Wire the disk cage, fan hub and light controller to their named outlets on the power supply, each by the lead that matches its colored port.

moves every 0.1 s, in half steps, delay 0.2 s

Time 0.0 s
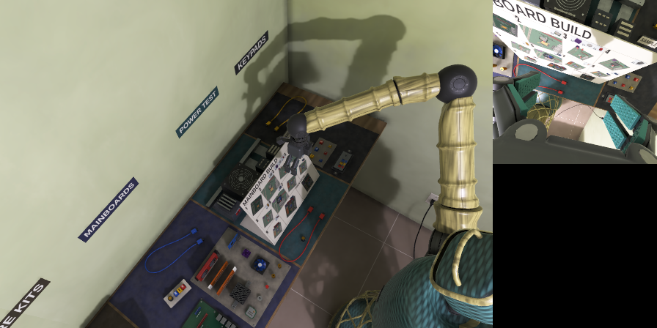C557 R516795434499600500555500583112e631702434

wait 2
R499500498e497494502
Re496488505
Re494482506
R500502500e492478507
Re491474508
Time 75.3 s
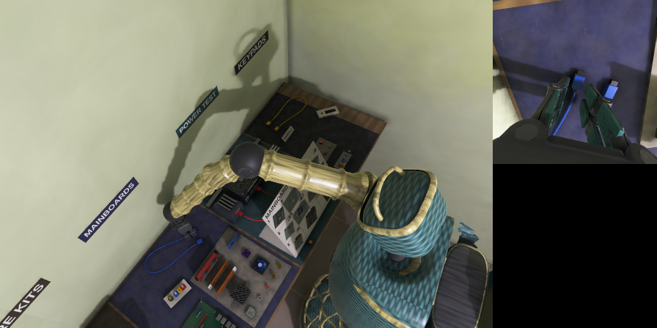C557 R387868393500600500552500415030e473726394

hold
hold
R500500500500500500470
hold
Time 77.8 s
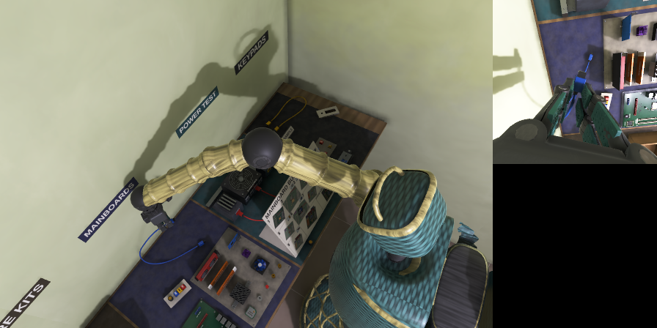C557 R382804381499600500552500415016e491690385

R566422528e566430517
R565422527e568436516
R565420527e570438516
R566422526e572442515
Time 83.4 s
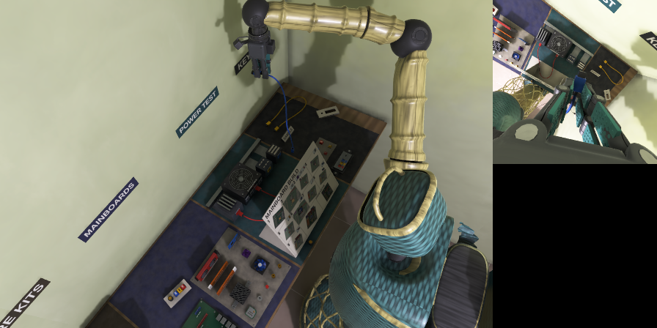C557 R488715480500600500529500596016e604687469

R511574510502490499500e519542528
R506568506500492500500
R503552501
R501534497
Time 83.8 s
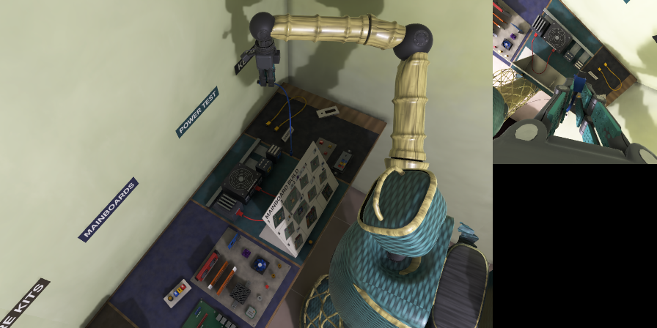C557 R492731485500600500518500598016e610696475

R501514497
hold
hold
hold
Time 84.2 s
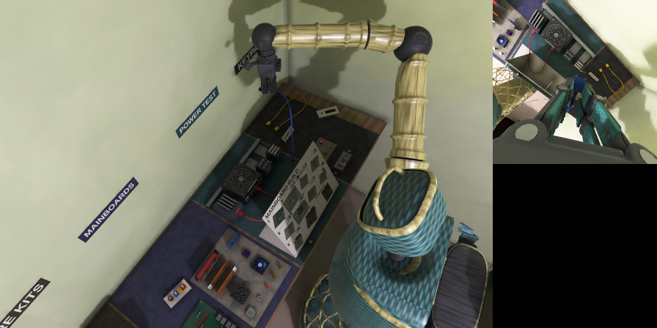C557 R492740485500600500516500599016e611699478

hold
R498498497
hold
hold
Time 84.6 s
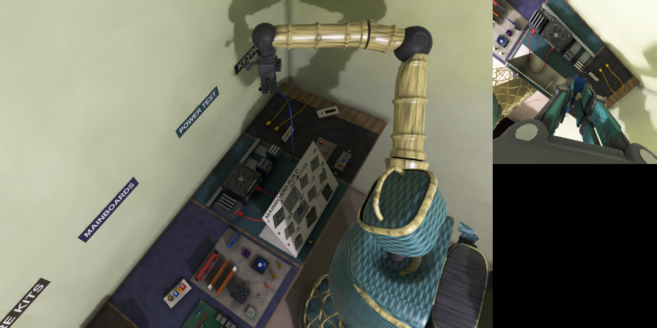C557 R492740485500600500516500599016e611699477

hold
R500518496
R499540491500502500500
R497564483500506500500e502520511
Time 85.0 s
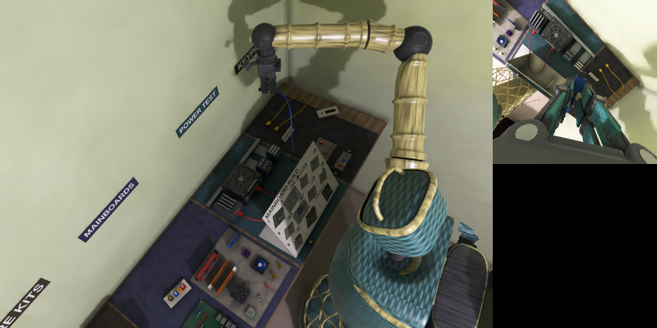C557 R492740485500600500516500599016e611699478

R495580475500508500500e499524514
R492590467500510500500e497522514
R492594463500512500500e494520513
R493596460500512500500e490518511
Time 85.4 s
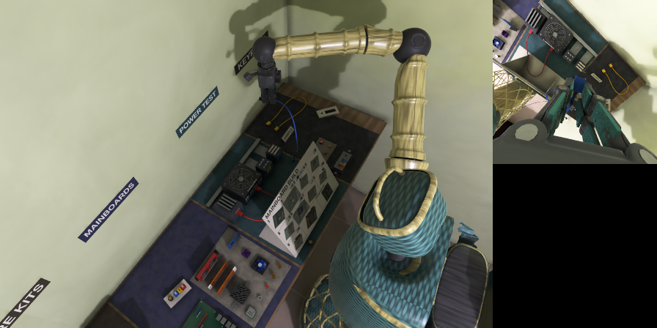C557 R491755481500600500521500598016e611704480

R493596460500512500500e486516511
R493594460498514501500e483514510
R491594461498514501500e478512511
R491596461500512500500e473512509
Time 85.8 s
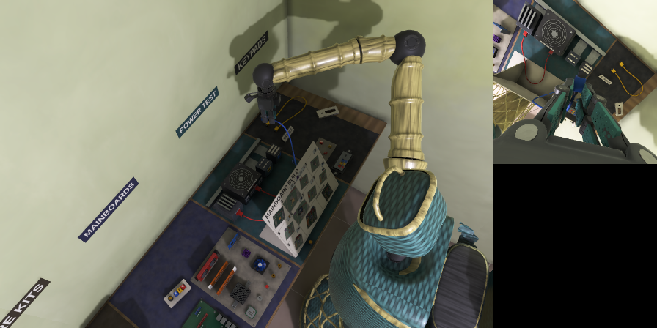C557 R490774474501600500529499596016e608706482

R493596460501512502500e467512508
R492594458499512503500e466512509
R493592460498512501500e458512508
R492594463500512500500e453512507
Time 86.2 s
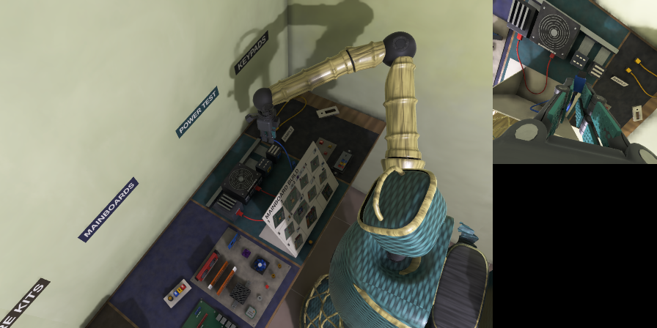C557 R488796465501600501538499592016e602709484

R492596463500512500500e448514506
R494596462500512500500e446516507
R497598464499510503500e446520507
R499598468499508503500e445522505
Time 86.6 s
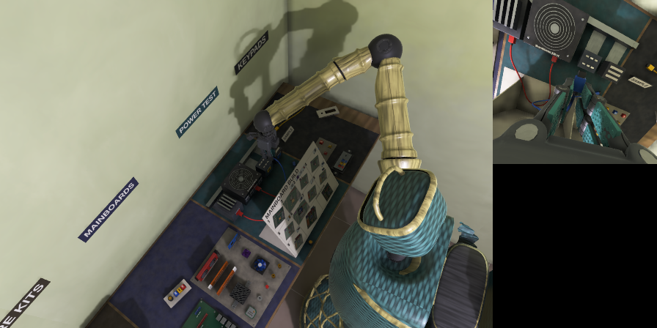C557 R486818457501600500547499588016e591711485

R501598471500508500500e443526506
R501594474500508500500e443530506
R503588477e450530506
R505574481499504503500e458528504
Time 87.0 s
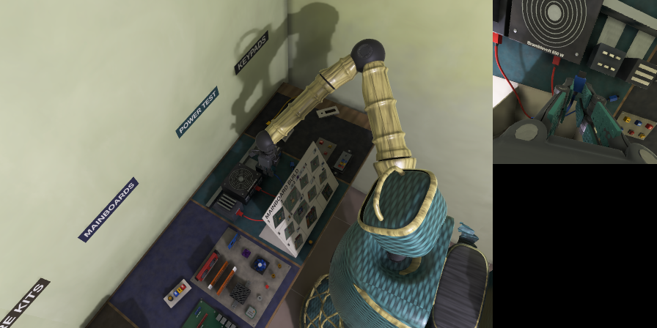C557 R485843449501600500554499584016e575717487

R505560485e467526503
R503542489500502500500e476520503
R501526495
R501512497
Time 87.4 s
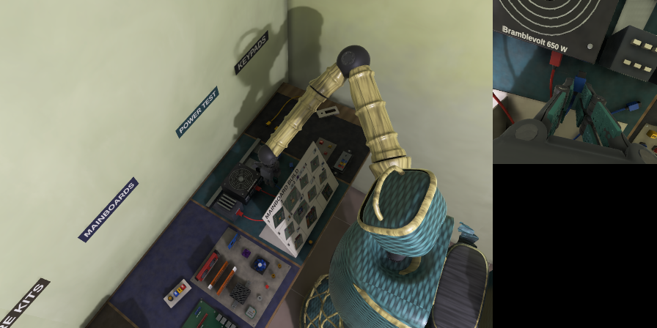C557 R486858446500600500556500583016e566723488

hold
hold
hold
hold
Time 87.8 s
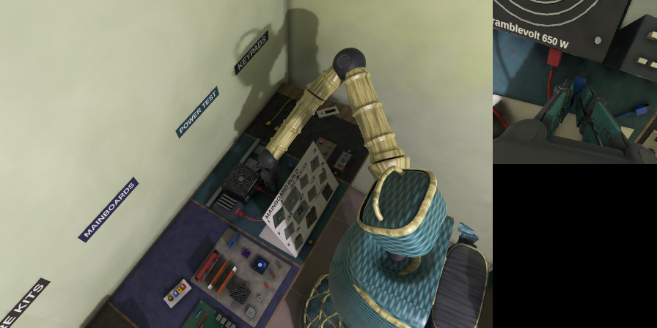C557 R486861445500600500556500583016e565724488

hold
hold
R500500500
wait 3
R493502497
R487506494
R484506496
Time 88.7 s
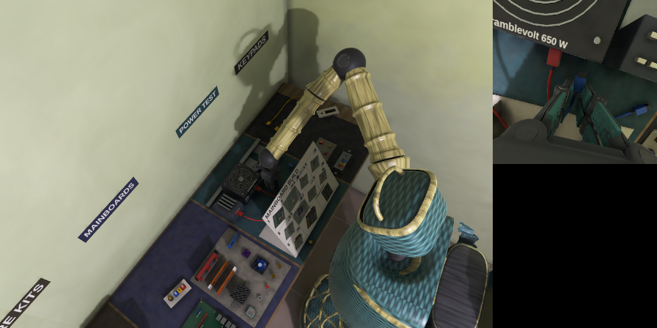C557 R486861445500600500556500583016e565724487

R485504498
R488502500
R490500503
R491498505
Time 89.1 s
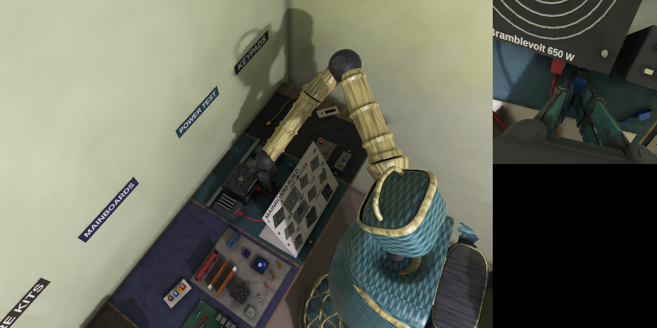C557 R483862445500600500556500583016e561724487

R492498502
R492500502
R491500505
R491500505
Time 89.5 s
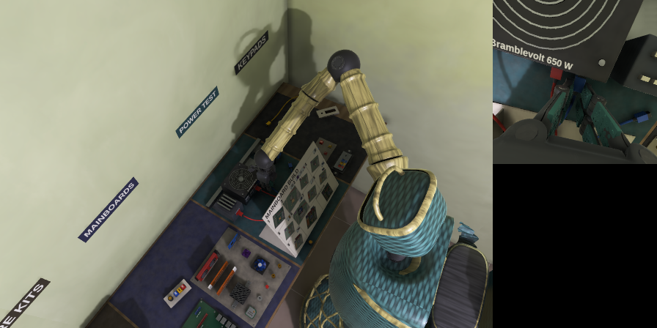C557 R481862446500600500556500583016e560724486

R488500507501500502500
R486500511502500503500
R480500514e501504502
R477500516e498504501
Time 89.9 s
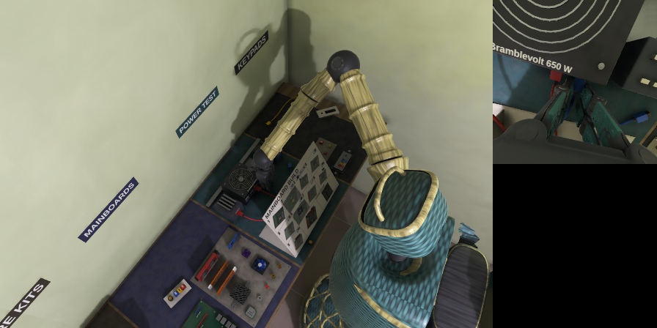C557 R481862446501600499556500583016e560725486

R475500520e497502499
R475502520
hold
hold
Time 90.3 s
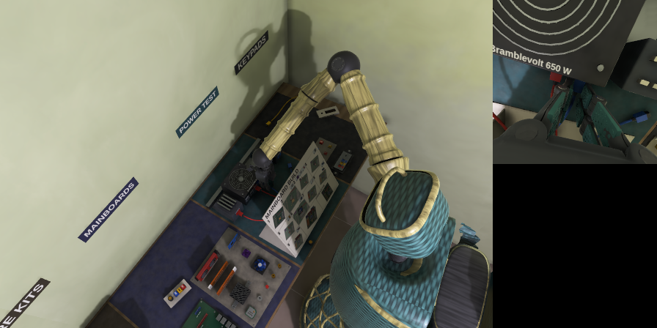C557 R480862446502600498556500583016e560726487

R484502512
R492500507
R498500501
R503498498
R508498493500498500500
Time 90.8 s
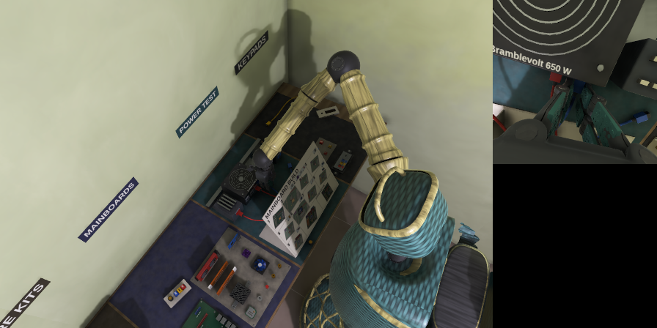C557 R480862446500600500556500583016e560725487

R511498491
R508500493
hold
hold
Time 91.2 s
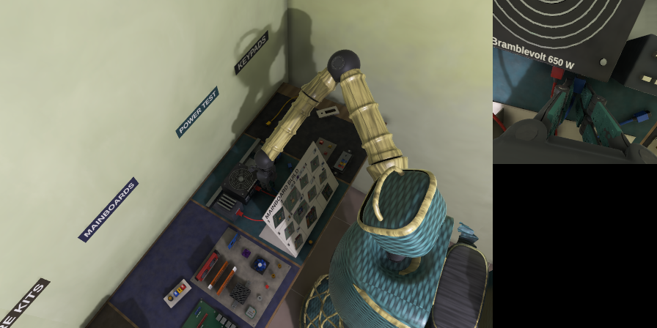C557 R482862445500600500556500583016e561724486

hold
R511496498500502500500
R521494499e519500505
R521496499e523502507
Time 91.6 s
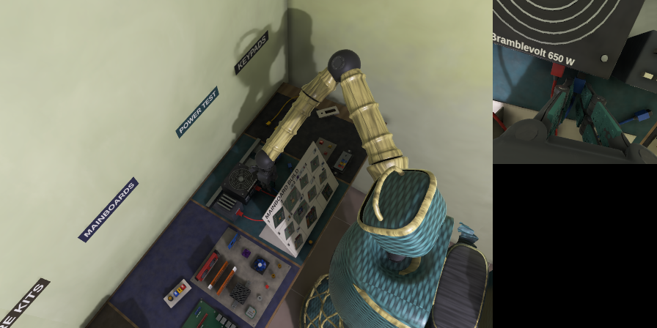C557 R482862445500600500556500583016e561724486

R516498500e517502506
R509498499
R502498499502502499500
hold
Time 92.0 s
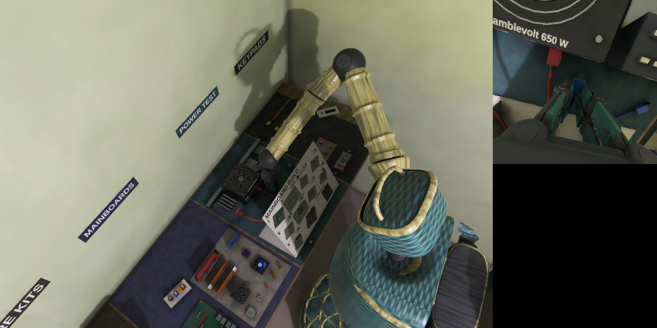C557 R487861445500600500556500583016e565724488

R499500498500500500500
R502500499
hold
hold
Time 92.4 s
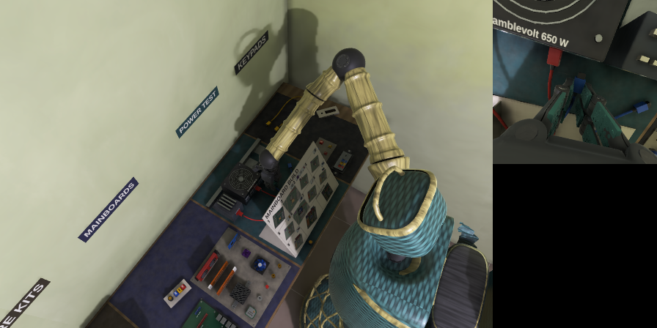C557 R487861445500600500557500582016e565724488

hold
R490500499
R482504497499500498500
R481506495498498497500
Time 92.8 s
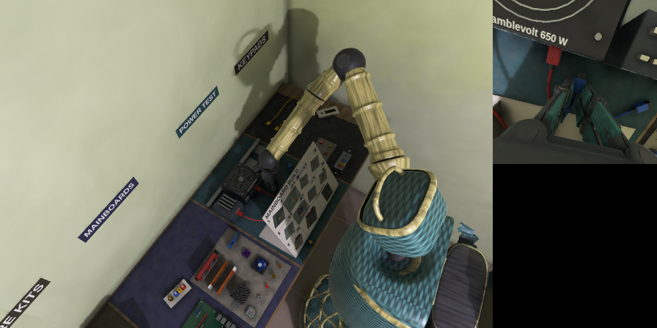C557 R486861445500600500557500582016e565724487

R483504499
R485500502
R489498504
R491500505
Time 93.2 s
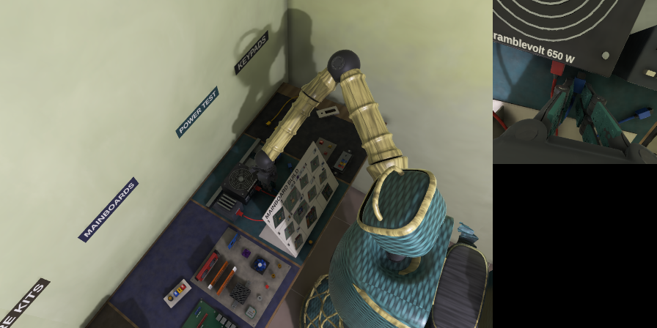C557 R482863445502600499556500583016e561724487

R491500505
R491500505
R491498505
R491498505
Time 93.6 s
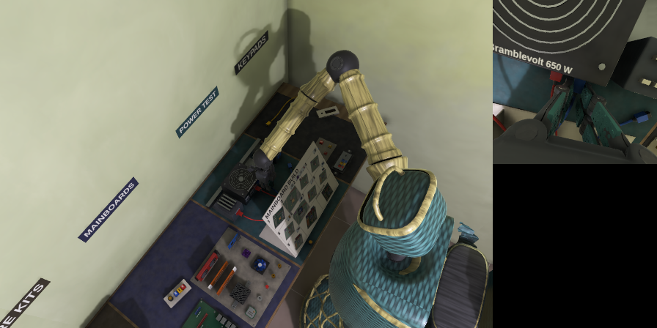C557 R480863446501600499556500583016e560725486

R488500507e502506503
R483500510502500503500
R480500514
R475500517503500505500
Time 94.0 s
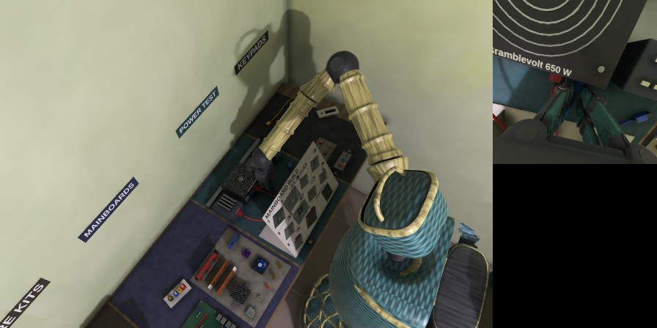C557 R480862446503600498557500583016e559726487

R474502518
R472502519
hold
hold
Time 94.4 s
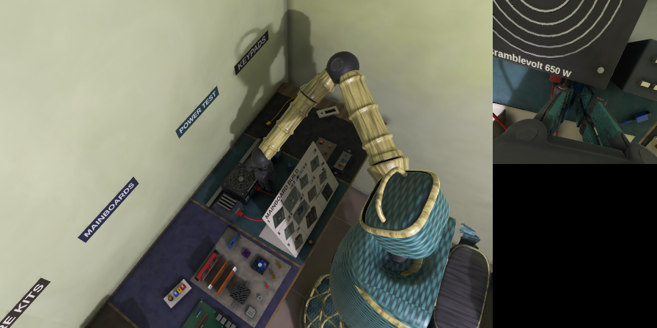C557 R480862446504600498557500582016e559726487

hold
R484500512
R490498506
R497498502503500505500
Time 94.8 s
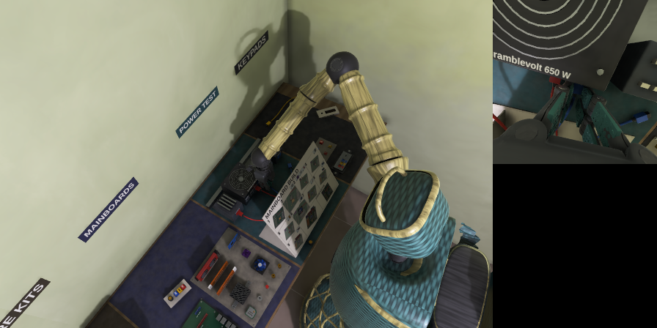C557 R480863446504600498557500582016e559726487

R501498497501500502500
R506496494
R511498491
hold
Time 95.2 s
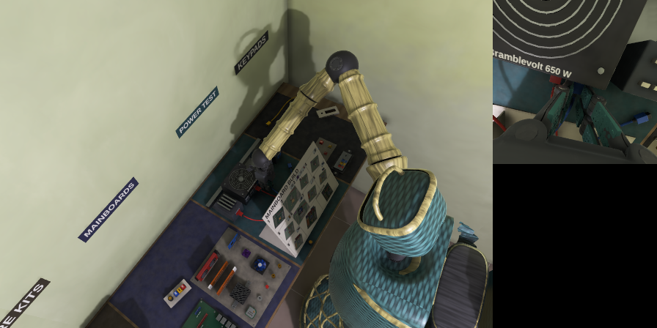C557 R480862446502600499557500582016e559725486

hold
hold
hold
R512496497501500502500e514502503
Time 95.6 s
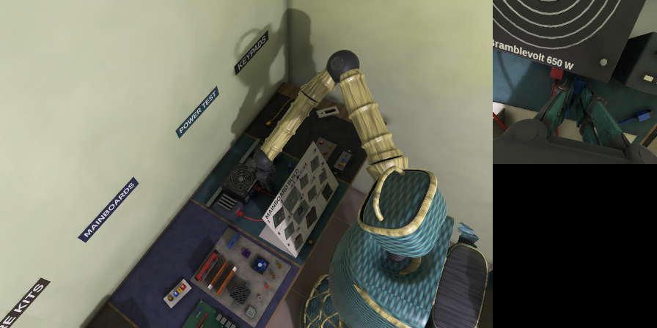C557 R481863445502600499557500582016e560724486

R523494496e525498506
R524494497501500502500e524496505
R520494498501502502500e518496503
Re510498501
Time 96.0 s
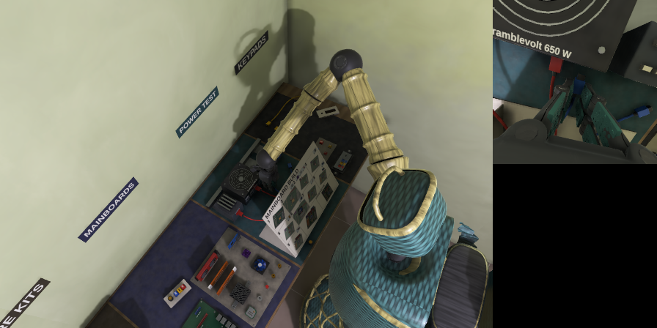C557 R485862445500600499557500582016e564724487

hold
hold
hold
hold
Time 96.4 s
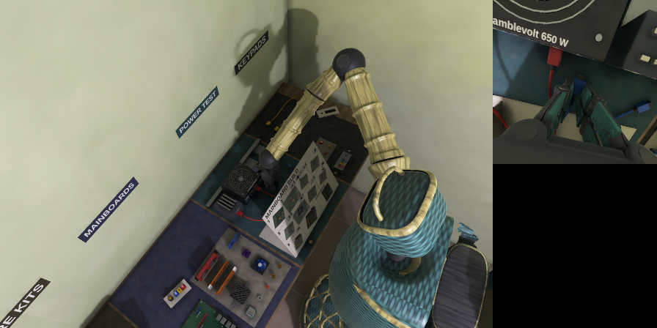C557 R486861445500600500557500582016e565724487

R493500500499498498500
R483502499497498495500
R480502498496498493500
R480502498497498495500
R484500500499500498500
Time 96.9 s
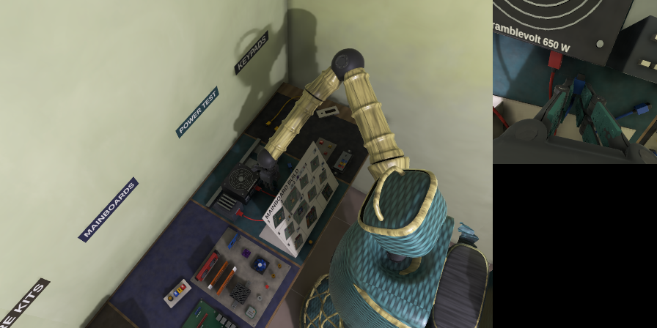C557 R485861445502600498557500582016e563724487

R489498504
R491498505
R491500505
R491500505
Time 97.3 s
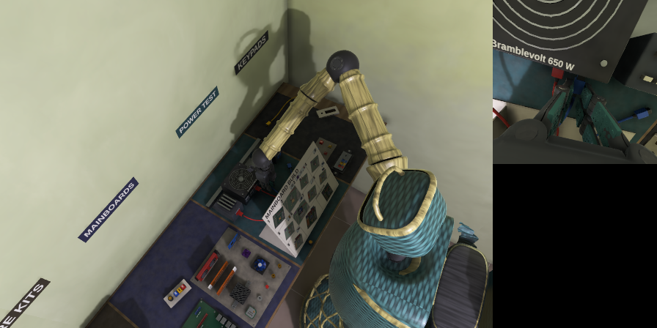C557 R481862445504600497556500583016e559725486

R491500505
R493500504e499506503
R491500505e499506503
R488500507501500502500e497502499
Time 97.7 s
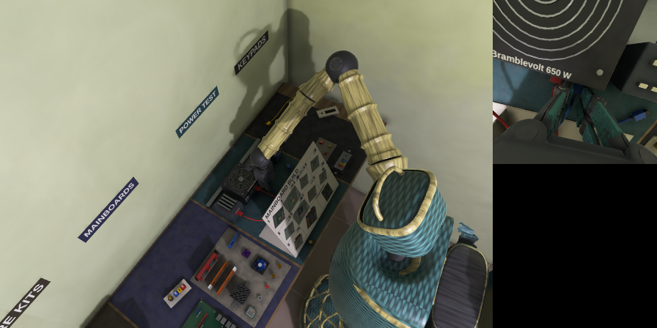C557 R480862446504600497556500583016e559725486

R485500509e495502499
R483500510e496502500
R482500513502500503500e495500499
Re496500498
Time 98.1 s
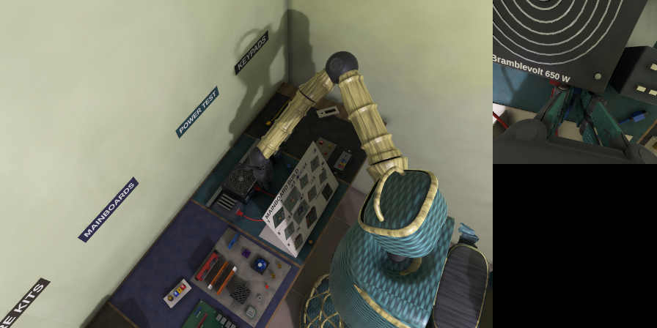C557 R479862447505600497556500583016e558726486

R488500507
hold
hold
R491500505
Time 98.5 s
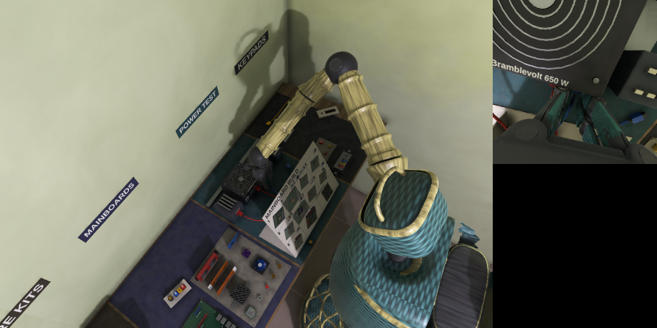C557 R478862448504600497557500582016e558726486

R495500503
R500500500
R503500498
R502498496500500500500
hold
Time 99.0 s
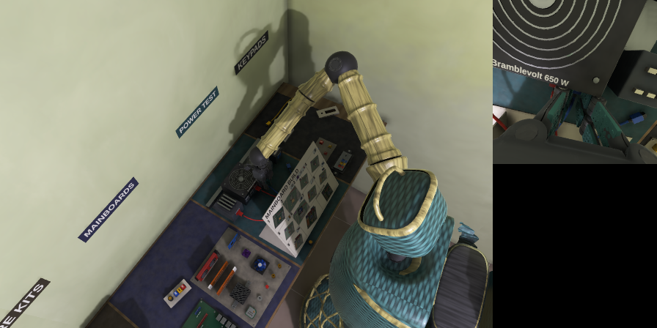C557 R478862448504600497557500583016e558725486

hold
R502498496500500500510
R502498496500500500509
hold
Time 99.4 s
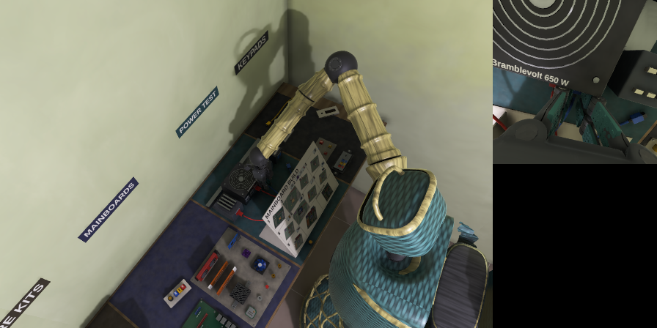C557 R478862447504600497557500582019e558725486

hold
R503492498
R509476492e517490501
R522460494503504501500e536480502
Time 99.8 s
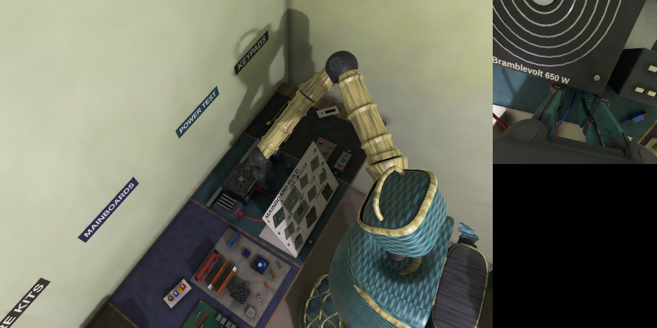C557 R479861447504600497557500582025e559725486

R534448503503514501503e559474505
R541458515501524502506
R543480530501530502500
R541498538500532500504
